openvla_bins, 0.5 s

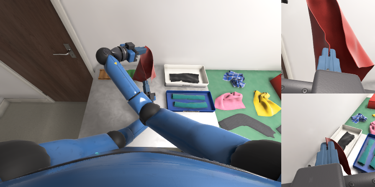R 15 -232 672, 76 -32 56, 60 67 -44, 2. L 31 -70 805, -16 -99 1, 81 -12 58, 2. Base. Head 0 60. Camera 896, 0 -50 -87

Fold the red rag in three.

150 139 135 147 70 146 0 106 130 126 87 117 127 0 128 128 128 128 128
